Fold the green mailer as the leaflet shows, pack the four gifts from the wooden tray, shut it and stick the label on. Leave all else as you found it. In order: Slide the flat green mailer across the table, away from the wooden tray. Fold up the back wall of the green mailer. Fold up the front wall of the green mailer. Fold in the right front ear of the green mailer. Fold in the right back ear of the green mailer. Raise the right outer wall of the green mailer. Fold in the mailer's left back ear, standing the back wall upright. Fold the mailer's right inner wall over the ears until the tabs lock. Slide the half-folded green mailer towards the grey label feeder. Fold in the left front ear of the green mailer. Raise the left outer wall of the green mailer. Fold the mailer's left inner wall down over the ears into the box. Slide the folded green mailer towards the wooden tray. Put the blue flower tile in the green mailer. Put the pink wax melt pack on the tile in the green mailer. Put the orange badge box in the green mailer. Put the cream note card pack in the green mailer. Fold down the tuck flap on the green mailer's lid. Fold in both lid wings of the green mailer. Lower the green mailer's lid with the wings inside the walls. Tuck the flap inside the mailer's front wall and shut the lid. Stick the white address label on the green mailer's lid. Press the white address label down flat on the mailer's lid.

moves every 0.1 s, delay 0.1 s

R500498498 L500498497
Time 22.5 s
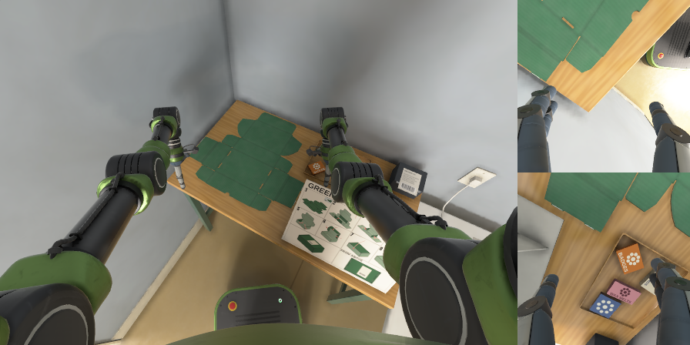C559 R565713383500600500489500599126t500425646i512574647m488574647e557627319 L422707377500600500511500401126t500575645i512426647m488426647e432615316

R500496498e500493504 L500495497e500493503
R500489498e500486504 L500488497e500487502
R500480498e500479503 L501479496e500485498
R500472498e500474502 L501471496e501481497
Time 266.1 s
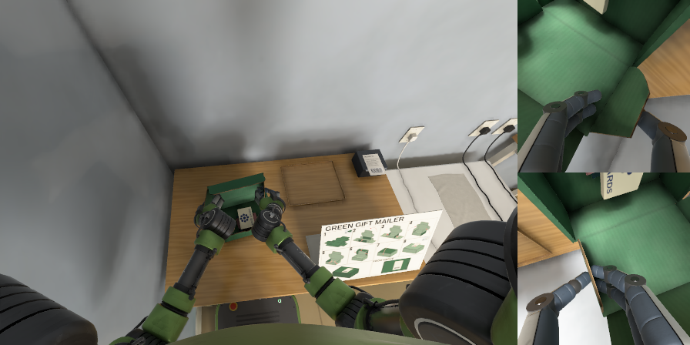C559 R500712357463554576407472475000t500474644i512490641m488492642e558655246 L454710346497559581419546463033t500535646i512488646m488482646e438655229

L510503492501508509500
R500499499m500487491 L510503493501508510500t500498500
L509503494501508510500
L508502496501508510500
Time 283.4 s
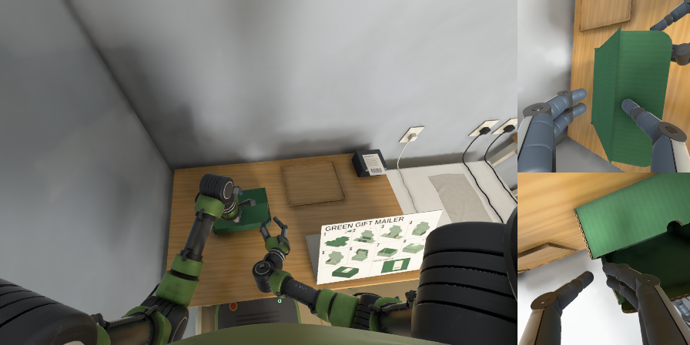C559 R510728332480531593404474488015t500477645i512507646m488511646e565655246 L480704341514585551512550414050t500535646i512468646m488468646e444656245

Lt500499500
R503499500498501500500
hold
Lt500499500
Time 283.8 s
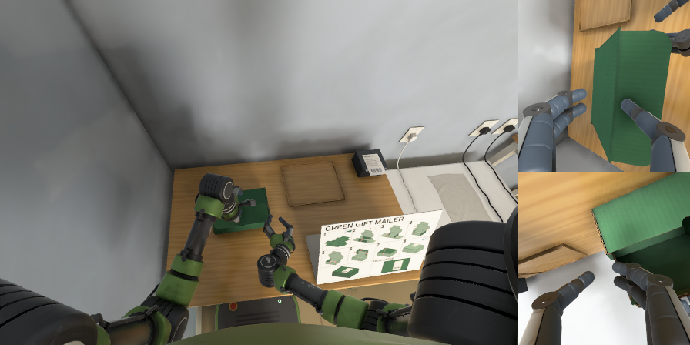C559 R516728332484542589403475494026t500478645i512521647m488521647e569654243 L480704341514585551512550414049t500534646i512468646m488468646e444656245

hold
R501499499
R506499501496501499500 Lt500499500
R512498503492502498500
R519496508486502498500
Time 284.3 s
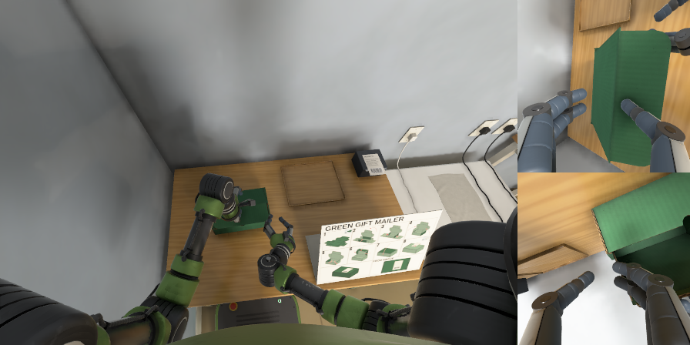C559 R516728332485543589403475495026t500478645i512521647m488522647e569654242 L480704341514585551512550414049t500533646i512468646m488468646e444656245

R522495515481502498500 L500500500t500499500
R517493528479499500500
R508492541478495501500
R500491552479490503500
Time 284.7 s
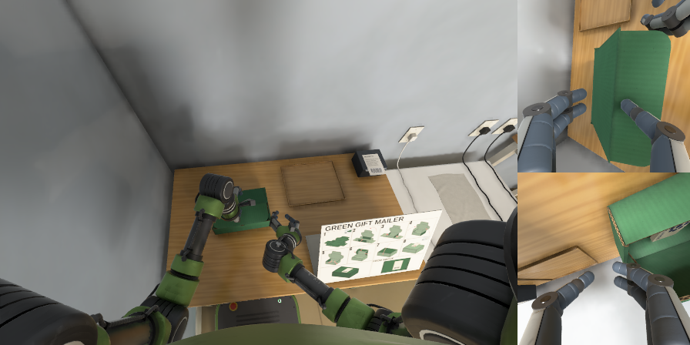C559 R522727337487560579403477501026t500478645i512521647m488522647e568653238 L479704341514585551512550414048t500533646i512468646m488468646e444656245

R495491558480487505500
R492491561481486506500
R491492561482486506500
R489494559482485505500
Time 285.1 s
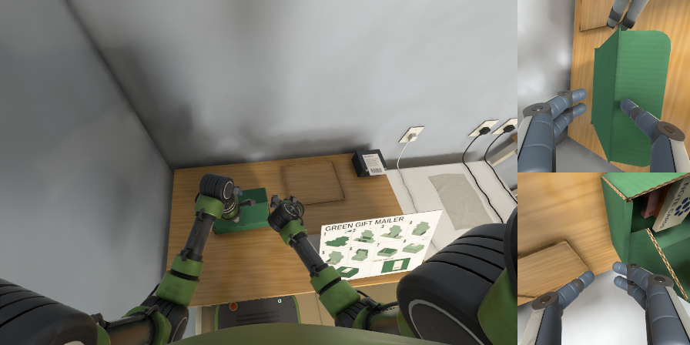C559 R521725355475576560404472495026t500478645i512521647m488522647e556655246 L480704341514585551512550414048t500533646i512468646m488468646e444656245

R486498555482484505500
R480506546484482504500
R474514536485481503500 L500501499
R468523526487480502500 L501506494501499500500t500499499
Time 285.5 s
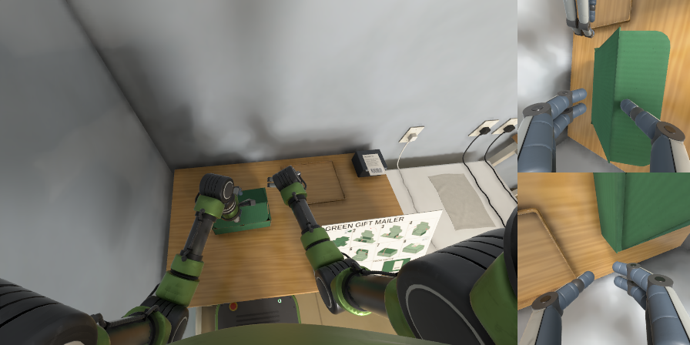C559 R516725373461584538408464485026t500478645i512521647m488522647e547654269 L480704341514585551512550414048t500533646i512468646m488468646e444656245

R463529519489479502500 L502512488
R462532512490479501500 L502517483502499500500
R463531506490480501500 L502517482
R472523496491485500500 L502512487t500503501
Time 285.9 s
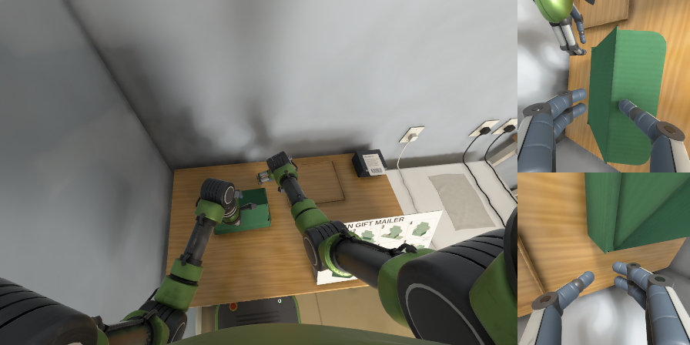C559 R506733380453587517414459471026t500478645i512521647m488522647e541647290 L480706338514585552512550414046t500530644i512468646m488468646e443656241

R482514487493491499500
R492507486 L501503497t500503501
Lt500503501
R499500496
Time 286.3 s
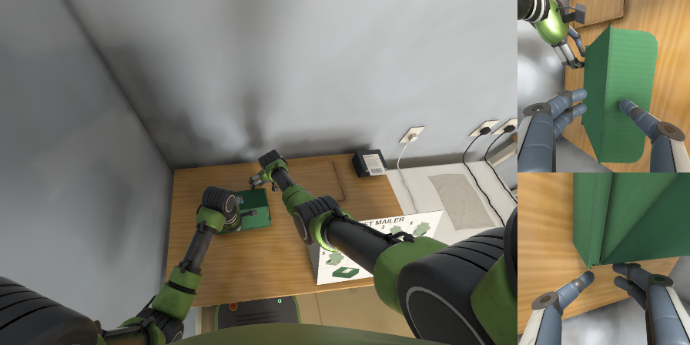C559 R497740378452588500419456461026t500478645i512521647m488522647e535640301 L481710334513584553513551415047t500532645i512468646m488468646e443656238

hold
Ri500501500
hold
hold
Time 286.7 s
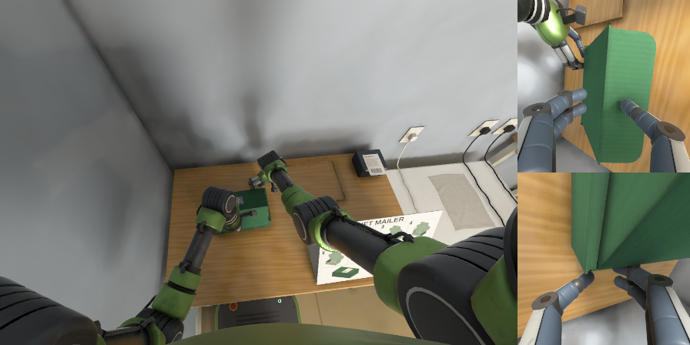C559 R496741378452588500419456461026t500478645i512520646m488522647e535640301 L481710334513584553513551415048t500533646i512468646m488468646e442656238

hold
L500502500
Ri500502500 L500504502501499500500
Ri500502501 L500506504
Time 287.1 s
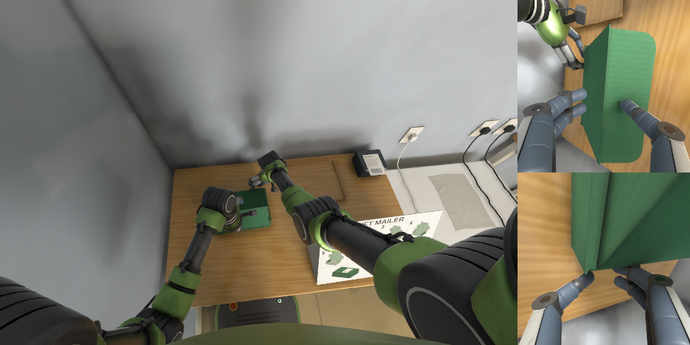C559 R496741378452588500419456461026t500478645i512520646m488522647e535640301 L481711335513584553513551415048t500533646i512468646m488468646e442656238

L499507505
L499507505
Ri500502500 L499507506
Ri500502500 L499507507
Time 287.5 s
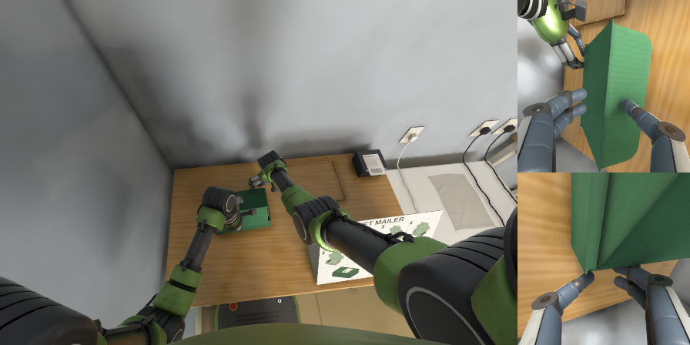C559 R496741378452588500419456461026t500478645i512521647m488522647e535640301 L480713336513584553513551415049t500534646i512468646m488468646e443656240

L499506508
L499505508t500499500
L499504508t500498500
L499502507
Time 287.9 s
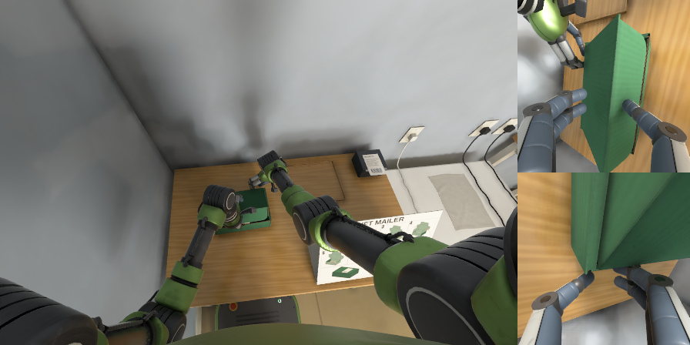C559 R496741378452588500419456461026t500478645i512521647m488522647e535640301 L480715339513584553513551415050t500535646i512468646m488468646e444656242

Lt500497500
hold
Lt500496500
Ri500503500
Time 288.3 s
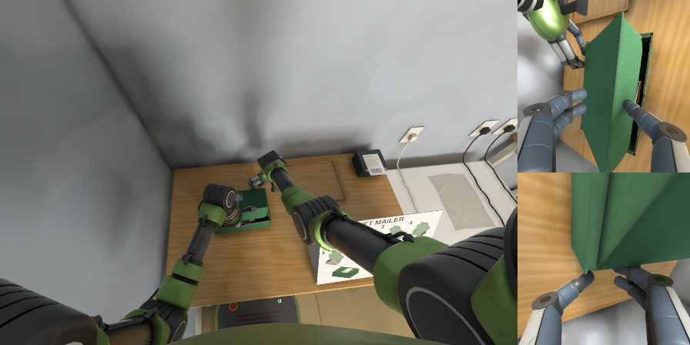C559 R496741378452588500419456461026t500478645i512521647m488522647e535640301 L480715340513584553513551415050t500535646i512468646m488468646e444656243

Lt500495500
Ri500503501 L500502501
L501506500t500495500
Ri500504501 L501510498t500495500
L501512497
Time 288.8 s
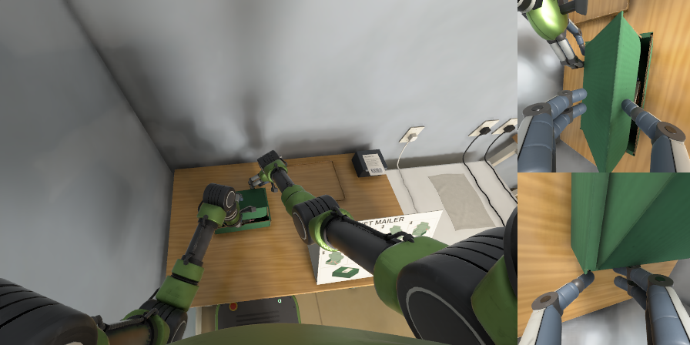C559 R496741378452588500419456461026t500478645i512521647m488522647e535640301 L480716340513584553513551415048t500533646i512468646m488468646e444656243

L501513497
L501513498
L501513497
L501512496t500498500
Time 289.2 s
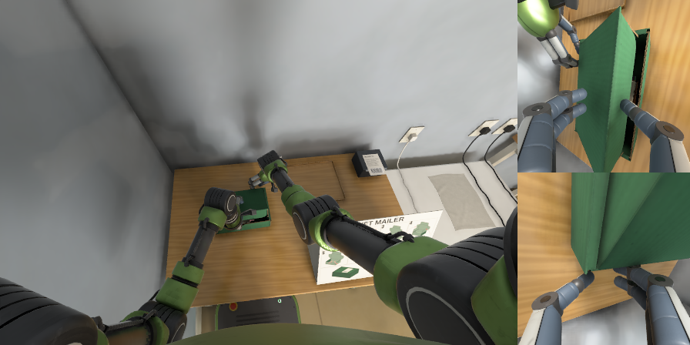C559 R496741378452588500419456462026t500478645i512521647m488522647e535640301 L480720338513584553513551415046t500531646i512468646m488468646e444656242

L500510496t500499500
hold
hold
Lt500501500m500501500
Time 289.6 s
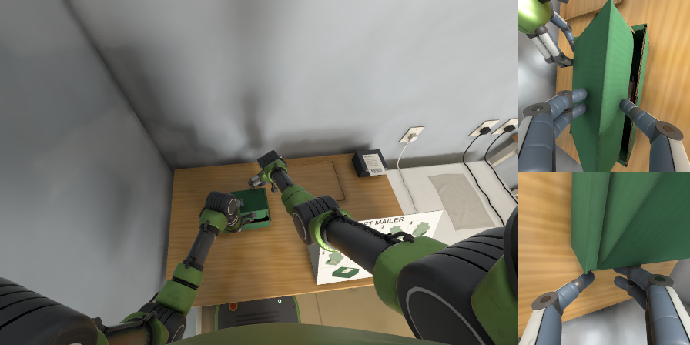C559 R496741378452588500419456461027t500478645i512521647m488522647e535640301 L480723337513584553514552415046t500531646i512468646m488467646e443656241

hold
hold
hold
L501502497502500501500m500502500
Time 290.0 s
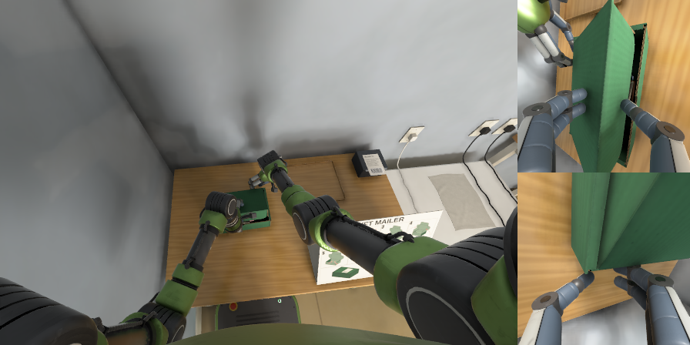C559 R496741378452588500419456461027t500478645i512521647m488522647e535640301 L480723337513584553514552415048t500532646i512468646m488467646e443656241

L501504496504500501500
L501506495505500501500
L500506495505500501500
L500506495506500501500m500503500
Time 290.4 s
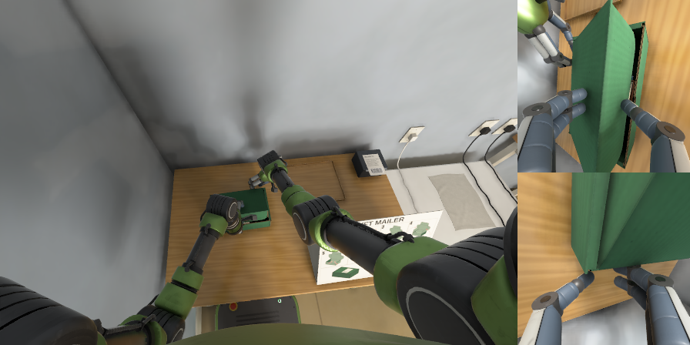C559 R496741378452588500419456461027t500478645i512521647m488522647e535640301 L480725336512582556513554417048t500533646i512468646m488467647e443656239

L501506494505500500500
L501504495504500500500
Ri500502500 Lm500504500
Lm500505499
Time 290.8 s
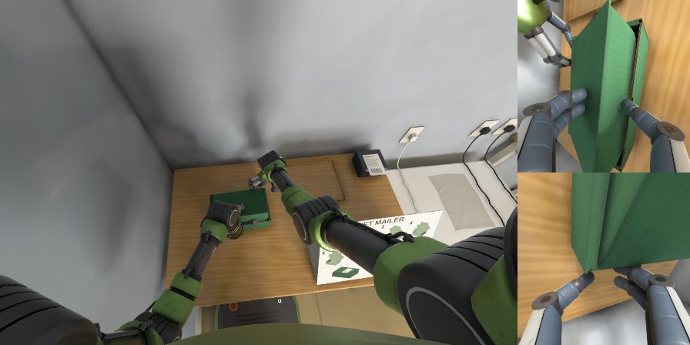C559 R496741378452588500419456461027t500478645i512522647m488522647e535640301 L480726335512579560513558420049t500533646i512468646m488466647e441656236

hold
Lt500500499m500506499
hold
Rt500494500i500509500m500505500 L500501497499500501500t500505499i500495500m500500499
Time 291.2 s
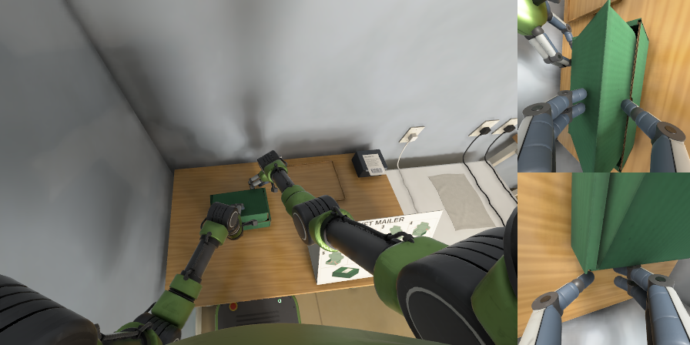C559 R496741378452588500419456461027t500478645i512521646m488522647e535640301 L481726335512579561513559421049t500534645i512468646m488467647e441656236

L501502492496499502500t500506500m500499499
R504491502501501500500i500510500 L502505488493498503500m500498499
R510477508503504501500 L502509486491497504500t500502501
R522465510503509503500i500500501 L503513487490496505500m500502500
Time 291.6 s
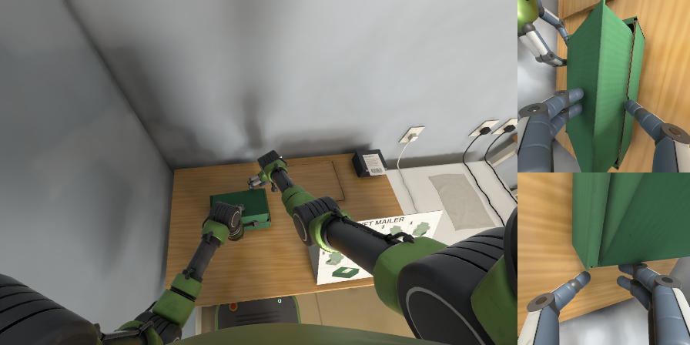C559 R497739378452588501419456462039t500472645i512530646m488526647e535640300 L481727333509582557512556418060t500539645i512463646m488462646e442656236

R534461505502515506500i500496500 L503516489490495507500t500499500
R543461499501520507500 L503516491491495508500t500499500m500504500
R547463495500523508500 L503516493491494509500m500505500
R549466494500523508500 L502514496493495507500m500506500
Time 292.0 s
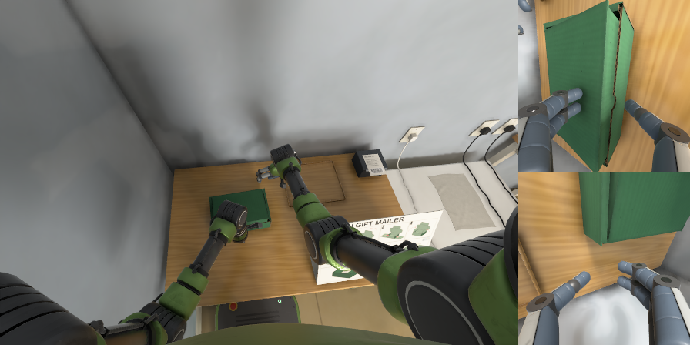C559 R508727380448585512416452475038t500472645i512528647m488526647e542647290 L481733329500588548513548413061t500538645i512462646m488460646e443656241

R550470495500523508500 L501512498i500502500m500506500
R551476496500523507500 L500509499m500506500
R551481498501523507500
R552487499501523507500
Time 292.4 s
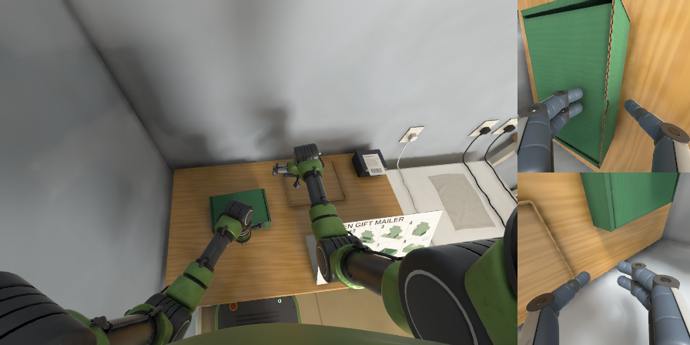C559 R522718380446580524417445495038t500472645i512527647m488526647e549651280 L481736329493590544514544411059t500538645i512462646m488462647e445656245

R552491500501523507500 Lm500505500
R553493501501523508500 L500499499
R553495501501524507500 L500496499
R553495502502524507500 L500491499
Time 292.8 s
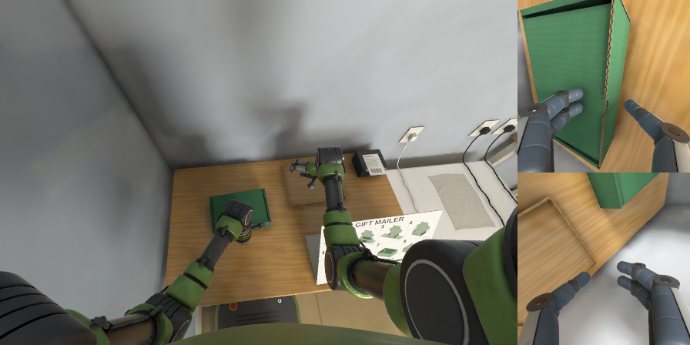C559 R540714381448575540423438516038t500472645i512527647m488526647e553653275 L482737329493590544514544411059t500538645i512463646m488462647e446656246

R553495502502523507500 L499486499
R553495501502523507500 L499483499i500499500m500499500
R553495501501523507500 L499482499m500497500
R553495501501523507500 L500485499m500496500
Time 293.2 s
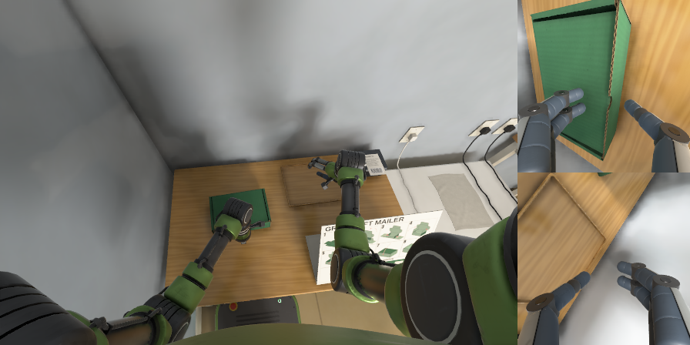C559 R560712382455570556438431536038t500472645i512527647m488526647e557653273 L481732329494590543514544411057t500538645i512463646m488466647e445656245

R554496501501523507500
R555498501501523507500
R558501502502523507500
R559504502502523507500
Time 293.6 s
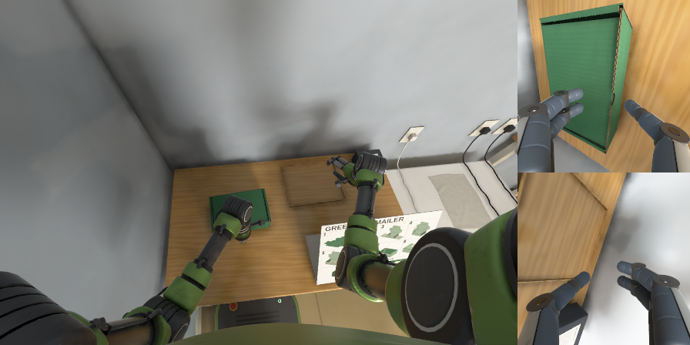C559 R579712383466565567456425550038t500472645i512527647m488526647e560653273 L482729329494590543514544411058t500538645i512463646m488463647e445656244

R561508501501522507500
R560512500501520506500
R561514501501519505500
R560517500501518505500
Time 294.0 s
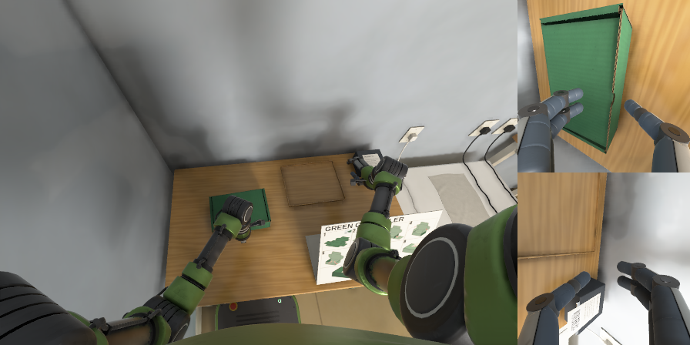C559 R598714384477562575474422557038t500472645i512527647m488526647e566651277 L482729329494590543514544411058t500538645i512463646m488463647e445656244

R560517501501518505500
R549514500501515504500
R530508499
R512502499500504501500
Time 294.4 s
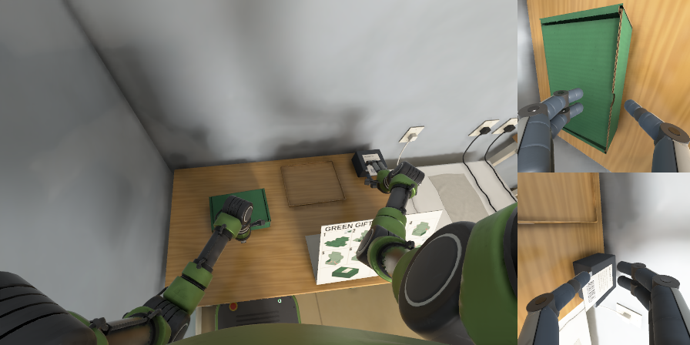C559 R619720385490560579492420560038t500472645i512527647m488526647e574648283 L481729329494590543514544411058t500538645i512463646m488463647e444656244

hold
R499498499
hold
hold
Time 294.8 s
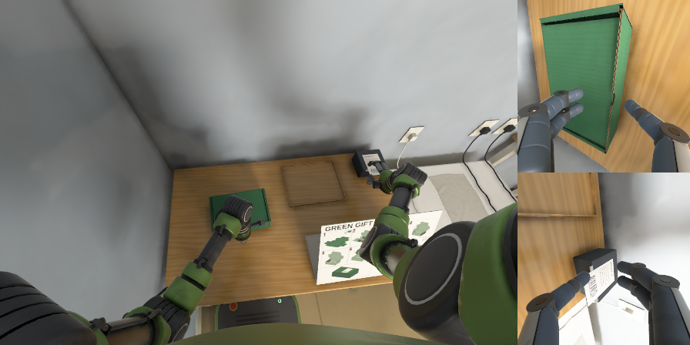C559 R621721385491560579493420560038t500472645i512527647m488526647e576647285 L481729329494590543514544411058t500538645i512463646m488463647e444656244

hold
R498499499
hold
hold
hold
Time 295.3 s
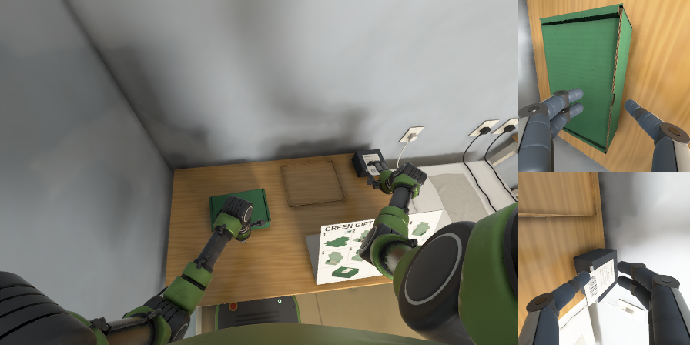C559 R621721385491560579493420560038t500472645i512527647m488526647e576647284 L481729329494590543514544411058t500538645i512463646m488463647e444656244

hold
hold
B500496500
B502485500
B503473500
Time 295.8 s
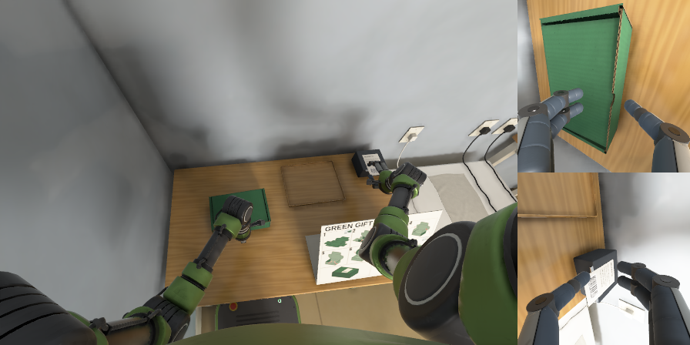C559 R621721385491560579493420560038t500472645i512527647m488526647e576647285 L482729329494590543514544411058t500538645i512463646m488463647e445656244

B504465500
B504467500
L503499500500500501500 B503478500
hold
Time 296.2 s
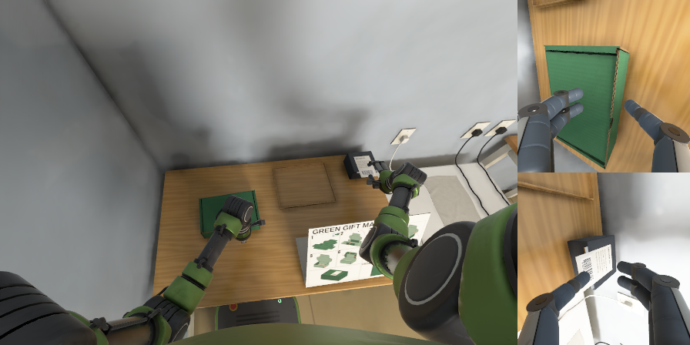C559 R621721385491560579493420560038t500472645i512527647m488526647e576647285 L482729329494590543514544411058t500538645i512463646m488463647e444656244

hold
hold
hold
hold
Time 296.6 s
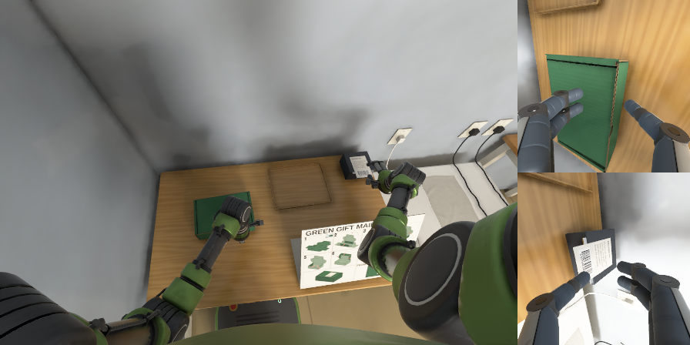C559 R619720385491560579493420560038t500472645i512527647m488526647e575647284 L480729328493590543514544411058t500538645i512463646m488463647e444656243

hold
hold
hold
hold
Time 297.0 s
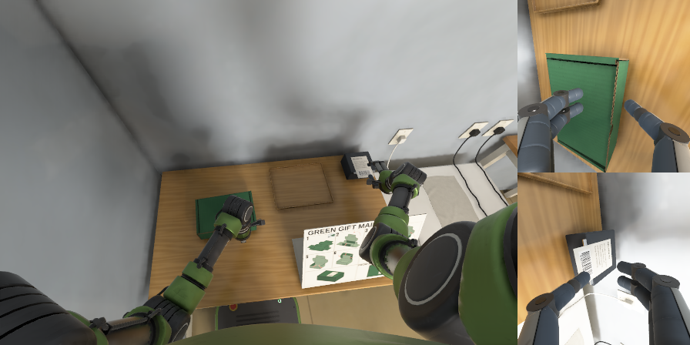C559 R620721385491560579494420560038t500472645i512527647m488526647e575647284 L481729329493590543514544411058t500538645i512463646m488463647e444656244

hold
hold
hold
hold
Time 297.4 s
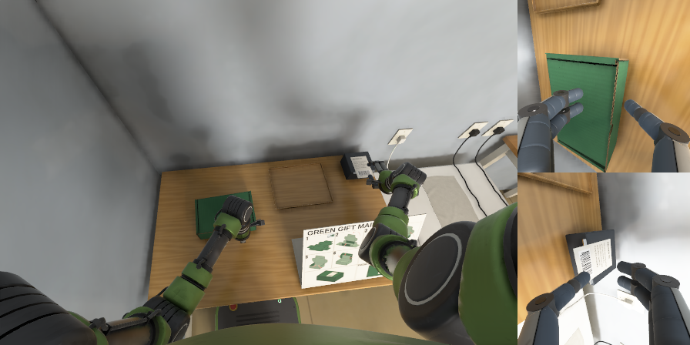C559 R621721385491560579493420560038t500472645i512527647m488526647e576647284 L481729329493590543514544411058t500538645i512463646m488463647e445656244

R500511498499500500500t500502500i500499500m500498500
R498521496498499500500t500508498i500494499m500494499
R496526496t500503499i500498499m500498499
R496525497498499500500t500509497i500492498m500492498
